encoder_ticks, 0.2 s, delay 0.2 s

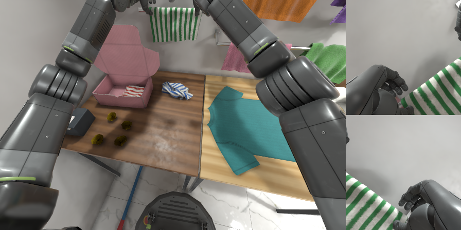R joints 105 -1 -61 45 16 -50 50, 815 7 1136, 71 4 -71, 71 4 71, 29, tips 15 25 125, 21 69 125, 4 69 125, -13 70 121, -27 71 109. L joints 98 24 -49 57 43 -42 18, 819 199 1138, 69 -13 -71, -70 13 -71, 30, tips 15 -24 124, 21 -69 125, 4 -69 125, -13 -69 121, -27 -72 109. Torso joints 179. Base. Head 8 42. Camera 162 13 1252, 61 10 -79, 14 -99 -2
3238,2035,1359,2556,2230,1480,2615,29,15,25,125,21,69,125,4,69,125,-13,70,121,-27,71,109,3165,2323,1487,2693,2536,1573,2252,30,15,-24,124,21,-69,125,4,-69,125,-13,-69,121,-27,-72,109,179,0,0,2048,2139,2527

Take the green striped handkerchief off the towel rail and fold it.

3252,2032,1323,2532,2253,1499,2631,29,15,26,125,21,69,125,4,69,125,-13,70,121,-27,71,109,3171,2327,1464,2692,2542,1585,2266,30,15,-25,124,21,-68,125,4,-68,125,-13,-69,122,-27,-72,109,177,0,0,2048,2140,2527
